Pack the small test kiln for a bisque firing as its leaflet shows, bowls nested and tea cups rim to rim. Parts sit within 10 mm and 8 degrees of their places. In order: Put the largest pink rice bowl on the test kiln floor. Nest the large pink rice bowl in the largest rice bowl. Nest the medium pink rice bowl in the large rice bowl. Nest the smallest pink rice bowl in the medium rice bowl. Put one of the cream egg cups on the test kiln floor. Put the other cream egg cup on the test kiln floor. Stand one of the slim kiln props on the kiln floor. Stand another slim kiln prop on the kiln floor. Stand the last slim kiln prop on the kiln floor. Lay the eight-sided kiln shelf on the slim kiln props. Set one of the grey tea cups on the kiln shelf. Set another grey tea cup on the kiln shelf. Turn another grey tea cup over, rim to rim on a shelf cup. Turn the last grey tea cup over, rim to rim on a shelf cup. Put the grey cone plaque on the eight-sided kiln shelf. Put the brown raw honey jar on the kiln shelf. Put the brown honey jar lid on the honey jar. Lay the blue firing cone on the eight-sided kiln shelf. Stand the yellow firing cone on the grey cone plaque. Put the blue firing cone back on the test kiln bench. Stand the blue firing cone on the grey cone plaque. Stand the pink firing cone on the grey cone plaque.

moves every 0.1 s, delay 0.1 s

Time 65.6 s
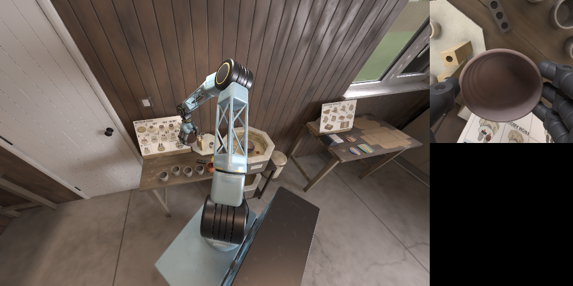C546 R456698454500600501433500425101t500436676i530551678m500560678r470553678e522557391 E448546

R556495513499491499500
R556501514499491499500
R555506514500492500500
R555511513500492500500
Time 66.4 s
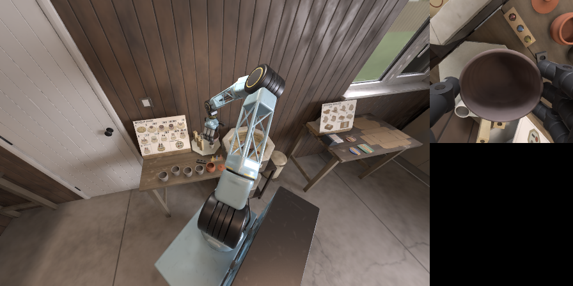C546 R501700464500600500453500412101t500436676i530551678m500560678r470553678e551562386 E448546

R553517513501491500500
R554517513501491500500
R553517512500492499500
R553517512500492499500
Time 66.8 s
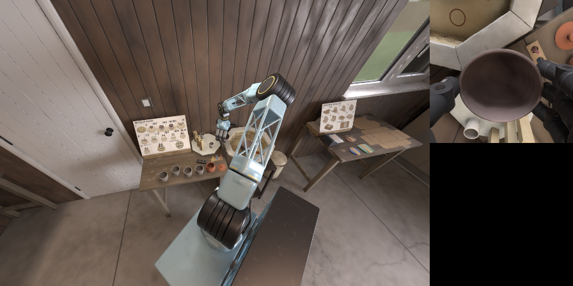C546 R523707470500600500465500406101t500436676i530551678m500560678r470553678e564570385 E448546

R553517513500492499500
R554517512500492500500
R553517512501492500500
R553517512501492500500
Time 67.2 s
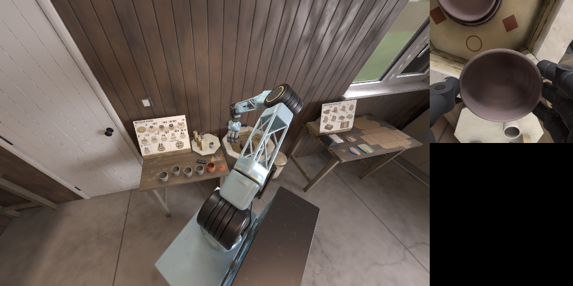C546 R545714475500600499476499403101t500436676i530551678m500560678r470553678e574580384 E448546

R553517512501492499500
R552517512500492499500
R550516512500492499500
R542513510501493499500
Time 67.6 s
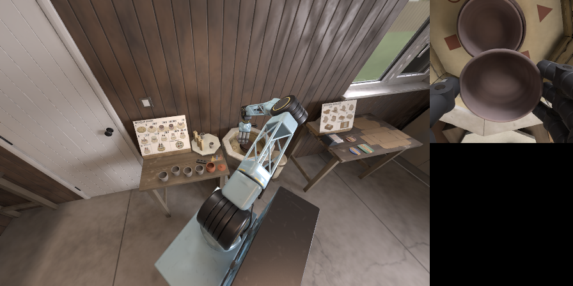C546 R566722480500600500488500401101t500436676i530551678m500560678r470553678e583592383 E448546

R531509507501495499500
R519505504
hold
hold
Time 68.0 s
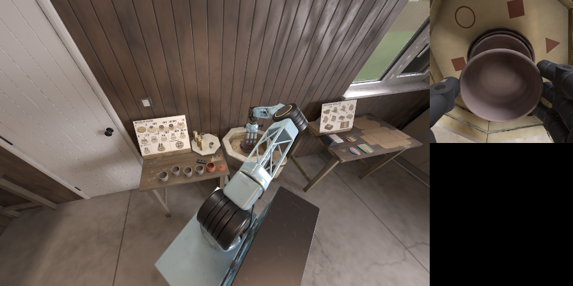C546 R579726483500600500495500400101t500436676i530551678m500560678r470553678e587600383 E448546

hold
hold
hold
R500510500
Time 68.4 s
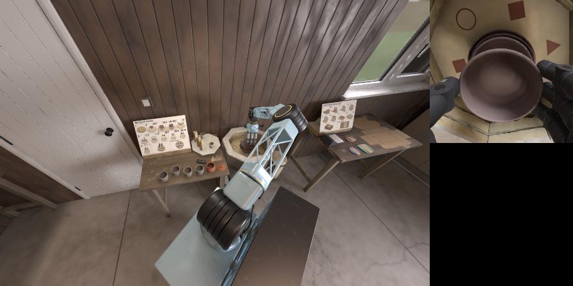C546 R580726484500600500495500400101t500436676i530551678m500560678r470553678e587600383 E448546

R500520500
R499529500
R500530500
R500525499
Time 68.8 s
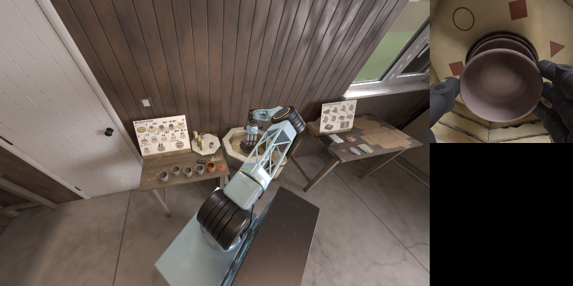C546 R580733484500600500495500400101t500436676i530551678m500560678r470553678e587605384 E448546

R500517499
R500508500
hold
hold
